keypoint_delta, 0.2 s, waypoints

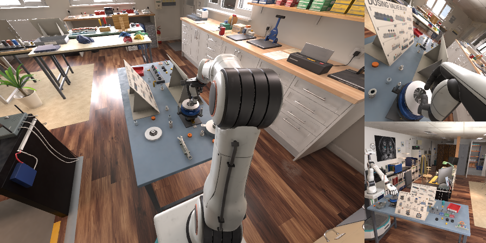R 59 532 717, 0 100 0, -26 0 97, 4, tips 24 48 155, 26 85 156, 9 62 105, -14 57 94, -30 55 84. Base. Head -22 45. Camera 689, 0 71 71, 100 0 0

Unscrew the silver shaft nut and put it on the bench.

R498499498497500506507500499t500500500i499499500m500500500r500501499l500500500 B500500500
